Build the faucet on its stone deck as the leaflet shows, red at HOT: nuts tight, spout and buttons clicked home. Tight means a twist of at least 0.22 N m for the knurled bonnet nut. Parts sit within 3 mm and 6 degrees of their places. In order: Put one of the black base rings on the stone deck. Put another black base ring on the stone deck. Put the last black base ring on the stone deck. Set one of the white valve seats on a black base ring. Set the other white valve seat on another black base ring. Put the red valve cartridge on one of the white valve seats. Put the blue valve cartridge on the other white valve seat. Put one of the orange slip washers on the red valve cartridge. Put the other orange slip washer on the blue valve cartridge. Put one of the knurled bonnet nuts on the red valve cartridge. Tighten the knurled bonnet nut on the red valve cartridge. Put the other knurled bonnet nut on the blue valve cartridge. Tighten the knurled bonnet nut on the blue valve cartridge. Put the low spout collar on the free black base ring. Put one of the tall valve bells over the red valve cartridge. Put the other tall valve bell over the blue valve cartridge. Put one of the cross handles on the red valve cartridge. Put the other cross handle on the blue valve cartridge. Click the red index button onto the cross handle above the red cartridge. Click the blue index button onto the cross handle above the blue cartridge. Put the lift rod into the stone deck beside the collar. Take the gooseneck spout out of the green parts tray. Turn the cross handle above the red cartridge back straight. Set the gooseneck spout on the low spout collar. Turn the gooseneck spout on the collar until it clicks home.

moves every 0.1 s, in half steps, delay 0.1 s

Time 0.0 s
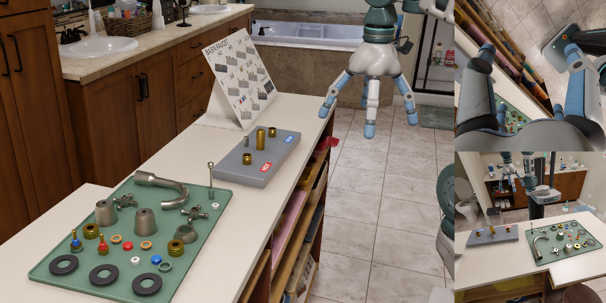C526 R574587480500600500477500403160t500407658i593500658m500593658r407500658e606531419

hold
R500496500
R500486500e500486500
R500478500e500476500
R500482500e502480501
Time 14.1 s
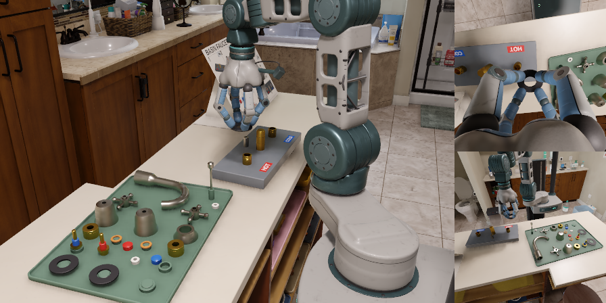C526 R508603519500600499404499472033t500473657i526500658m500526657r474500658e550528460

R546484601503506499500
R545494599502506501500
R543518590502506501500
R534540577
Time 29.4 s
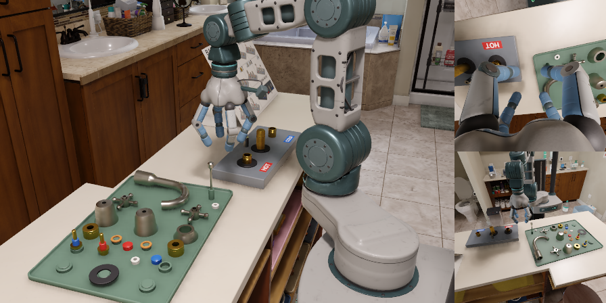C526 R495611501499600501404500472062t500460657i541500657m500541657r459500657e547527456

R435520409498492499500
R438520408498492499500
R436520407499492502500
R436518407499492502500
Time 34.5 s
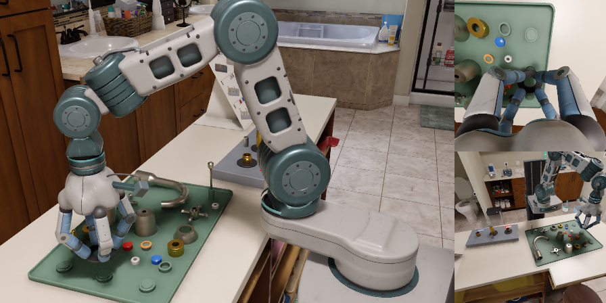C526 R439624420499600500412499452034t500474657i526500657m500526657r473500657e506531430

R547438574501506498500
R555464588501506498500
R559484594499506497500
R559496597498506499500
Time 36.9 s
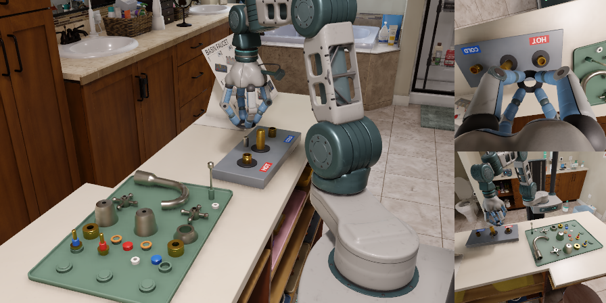C526 R512610539500600500402500478034t500474657i526500657m500526657r473500657e544532476

R560504595500506500500
R557512594501506498500
R554526590503506499500
R547540574
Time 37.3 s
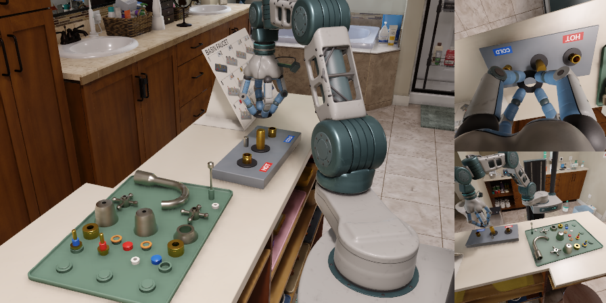C526 R525611559500600499402500482033t500474657i526500657m500526657r473500657e546540492

R533550554502502501500
R517550532502502501500
R504542514
R501528503
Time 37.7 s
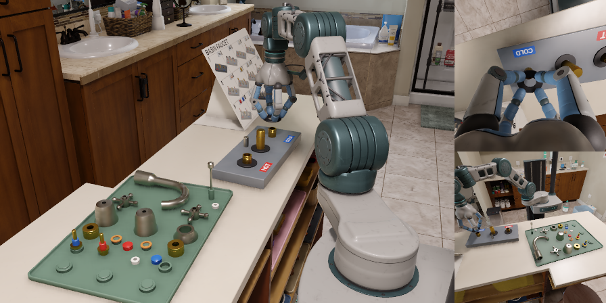C526 R532621572500600499401500484033t500474657i526500657m500526657r473500657e548549502

hold
R500502500
hold
hold
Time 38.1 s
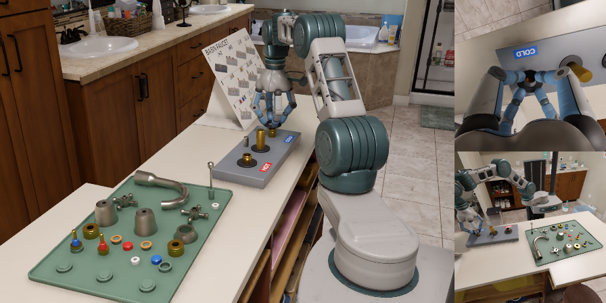C526 R532624572500600500401500485033t500474657i526500657m500526657r473500657e548549503

R498500499
hold
hold
R500500500
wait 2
R500502500
R501506498
R501510498
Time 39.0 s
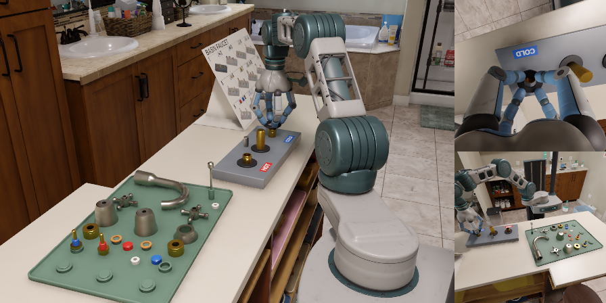C526 R532625572500600500401500485033t500474657i526500657m500526657r473500657e548549503

R503512499
R501512498
R500512500
R500510500
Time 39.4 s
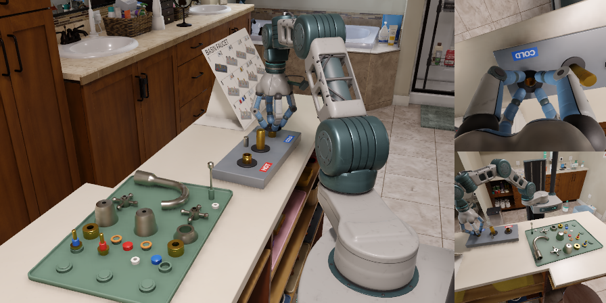C526 R533627572500600500401500485033t500474657i526500657m500526657r473500657e549549503

R500510500
R500510500
R500512500
R500512500
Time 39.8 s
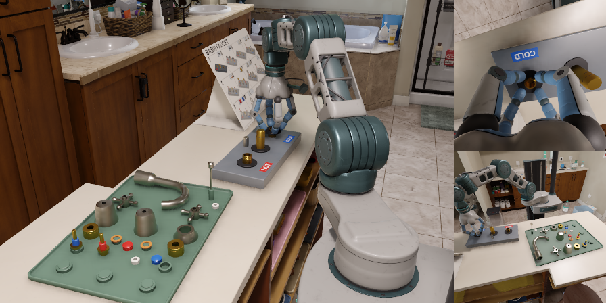C526 R533630572500600500401500485033t500474657i526500657m500526657r473500657e548550503

R500512500
R500510500
R500510500
R501512498
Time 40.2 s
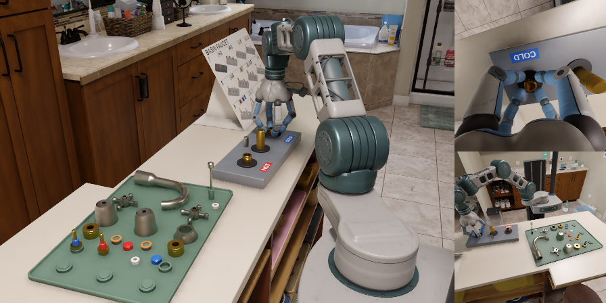C526 R533632572500600500401500485033t500474657i526500657m500526657r473500657e548550504

R501510498
R500504500
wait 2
Rt500507497i490500496m500490496r510500496
Rt500500499i498500498m500498498r502500498
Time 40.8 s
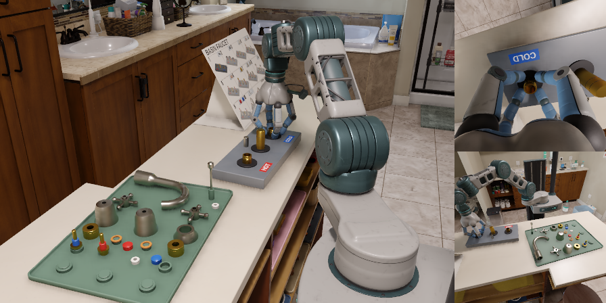C526 R533634572500600500401500485034t500474657i526500657m500526657r473500657e548550504

Rt500493500i507500500m500506500r494500500
Rt500491500i510500500m500509500r491500500
Rt500491501i510500501m500510501r491500501
Rm500506501r495500501
Ri502500500m500502500
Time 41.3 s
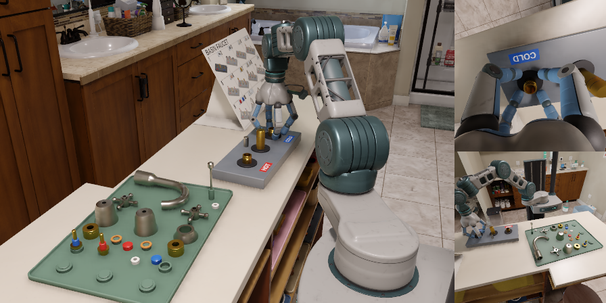C526 R533634572500600500401500485050t500465657i534500657m500535657r465500657e548551504

hold
R500494500
R500482500
R500470500
R500462500
